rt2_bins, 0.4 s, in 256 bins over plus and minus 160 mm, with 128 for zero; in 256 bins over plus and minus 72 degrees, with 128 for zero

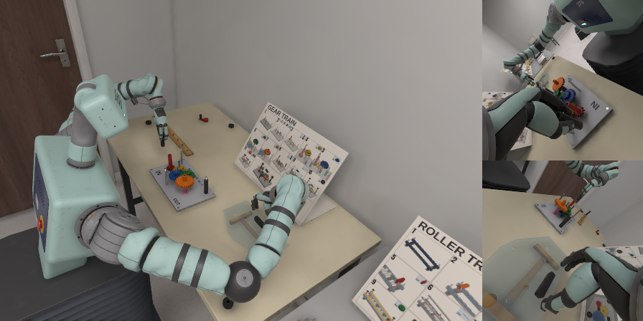R 564 -238 67, 0 -1 -100, 0 100 -1, 64, tips 13 1 105, 18 78 105, 3 78 105. L 424 250 142, -1 1 -100, 2 100 1, 8, tips 13 -29 104, 20 -48 105, 6 -51 105. Base. Camera 58 -768 807, 49 65 -59, 82 -56 7

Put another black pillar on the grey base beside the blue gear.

0 128 128 128 128 128 128 52 128 128 128 128 128 128 128 128 128 103 60 138 128 128 116 255 128 128 128 128 128 128 128 128 128 128 128 128
